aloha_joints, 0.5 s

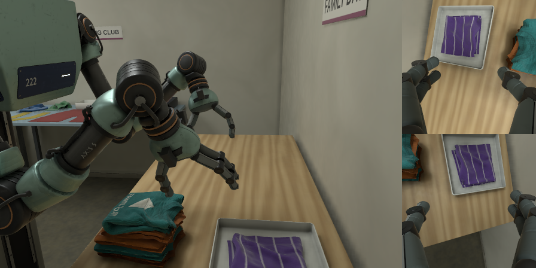R joints 16 3 119 28 -112 19, 508 -155 300, 31 39 -87, 95 -12 28, 121, tips 0 -70 146, 12 68 147, -12 69 147. L joints 15 5 119 31 -111 21, 503 160 300, 31 -40 -86, -95 -13 -28, 88, tips 0 53 146, 12 -52 147, -12 -52 147. Torso joints 856. Base. Camera 598 -707 565, -14 95 -28, 99 14 -3
[0.259, 0.084, 2.085, 0.535, -1.938, 0.358, 0.70, 0.000, 0.053, 0.146, 0.012, -0.052, 0.147, -0.012, -0.052, 0.147, 0.273, 0.048, 2.070, 0.489, -1.949, 0.334, 0.96, 0.000, -0.070, 0.146, 0.012, 0.068, 0.147, -0.012, 0.069, 0.147, 0.856, 0.000, 0.000, 0.000]

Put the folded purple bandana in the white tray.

[0.217, 0.200, 2.229, 0.657, -1.924, 0.485, 1.00, 0.000, 0.075, 0.146, 0.012, -0.074, 0.146, -0.012, -0.074, 0.146, 0.224, 0.132, 2.230, 0.590, -1.958, 0.444, 1.00, 0.000, -0.074, 0.146, 0.012, 0.073, 0.147, -0.012, 0.074, 0.147, 0.856, 0.000, 0.000, 0.000]
